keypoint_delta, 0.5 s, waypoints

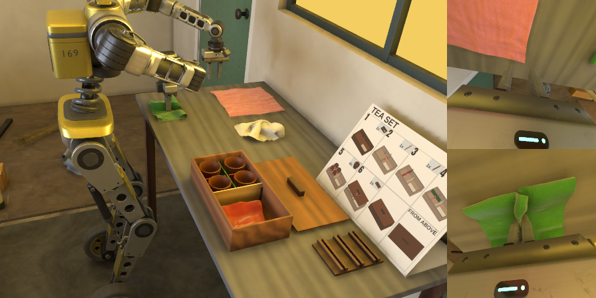R -175 789 1536, 0 100 0, 35 0 -94, 5. L 6 721 1735, 0 100 0, -94 0 -34, 32. Base. Camera 803, 4 53 84, 100 -7 0

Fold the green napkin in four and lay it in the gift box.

R501480500500500496497500504 L499500500502500500502499501
